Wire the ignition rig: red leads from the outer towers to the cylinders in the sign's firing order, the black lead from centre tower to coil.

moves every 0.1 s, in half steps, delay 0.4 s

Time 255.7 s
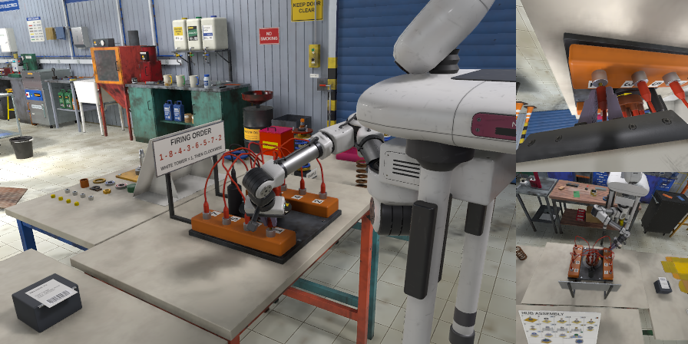C518 R505638547514579560402502520016e574568552

R498520501498500501500e496506501
R499518503496500500500e501504502
R499514503498500501500
R498512501500500500500
hold
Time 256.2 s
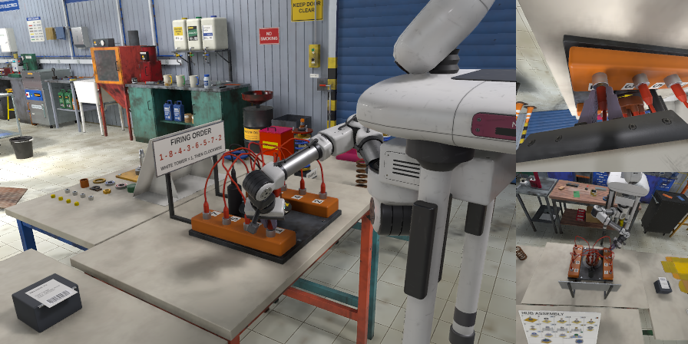C518 R505640547514579560402502521016e573569553

hold
R500506500500498500500
R500498500
hold
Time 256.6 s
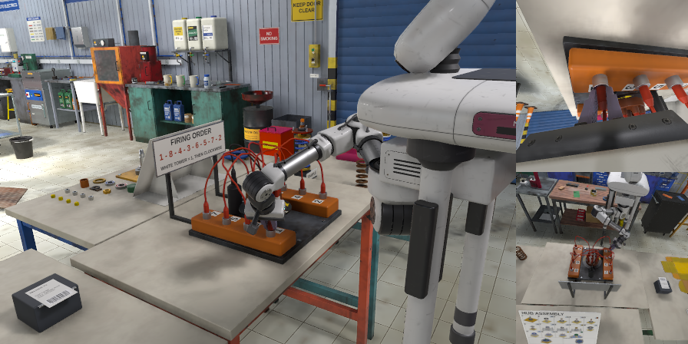C518 R505641547514579560402502521016e573568553

hold
hold
hold
hold
R498500501500500500512
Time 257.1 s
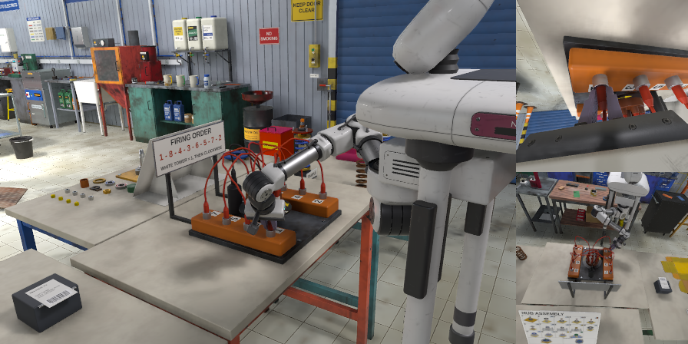C518 R505641547514579560402502520016e573568553

hold
hold
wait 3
R499490485
R494476468
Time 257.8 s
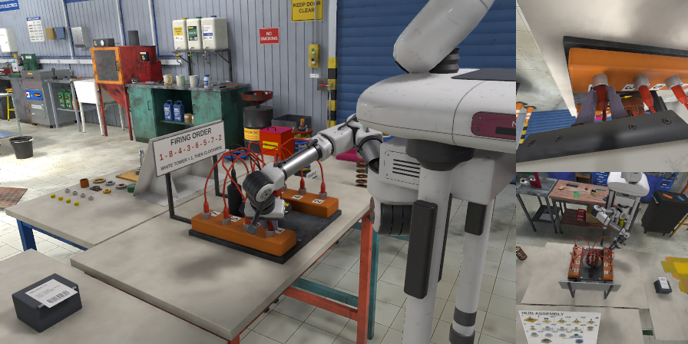C518 R505641547514579560402502520028e573568553

R489458450498500501500
R486446437494500502532e470474488
R487440432492500501500
R487438434488500502500
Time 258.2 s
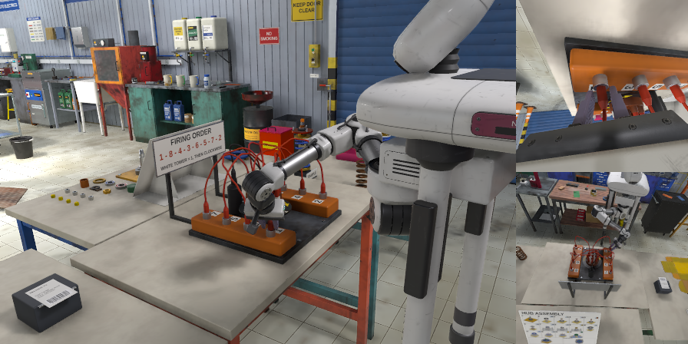C518 R504638544514579560402502520028e572567552

R487436434486500503500
R488438436486500503500
R491446443489500504500
R491456454493500503500e483478489
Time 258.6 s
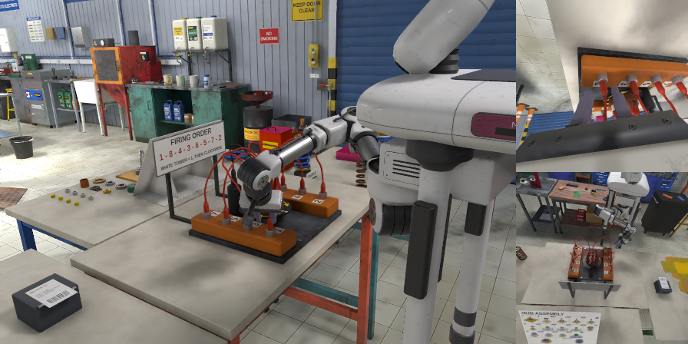C518 R501626530512582556402501520048e566563550

R493468466494500500500
R495478476494500500500
R498488488
R499496496498500501500
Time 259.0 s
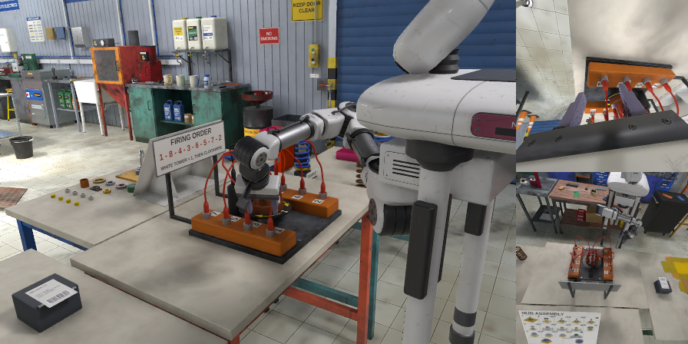C518 R499614518510587549402500520060e562559548

hold
R500500500
hold
hold
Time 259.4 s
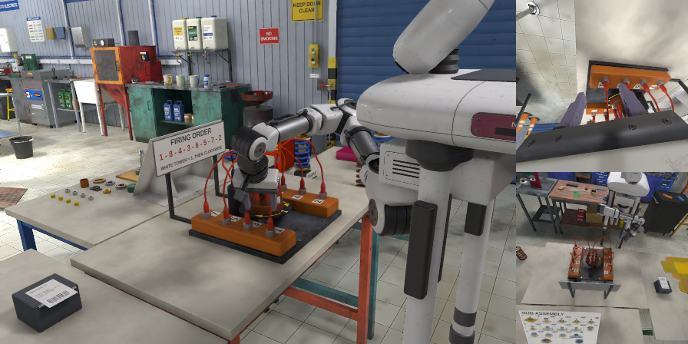C518 R498611515509588546402500519060e561557548

hold
hold
hold
hold
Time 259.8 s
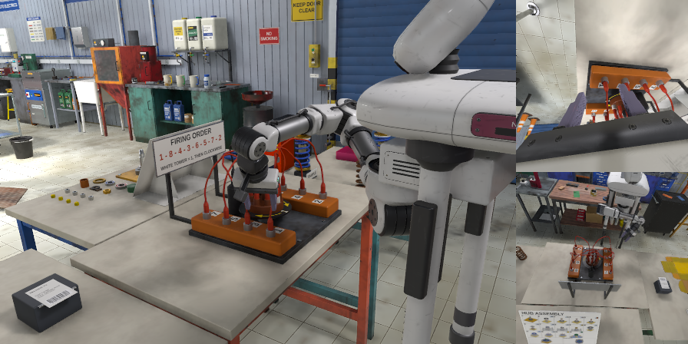C518 R498611515509588546402500519060e561557548

hold
hold
hold
hold
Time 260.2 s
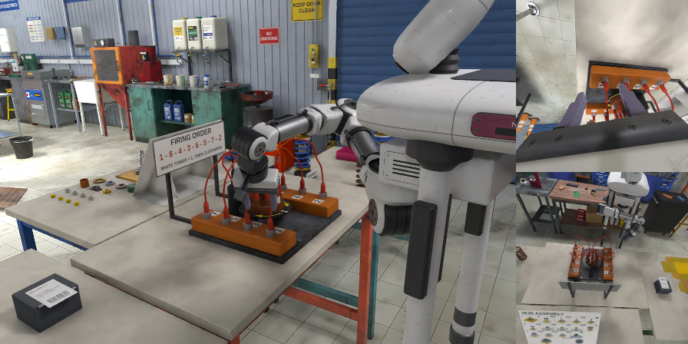C518 R498611515509588546402500519060e561557548

done
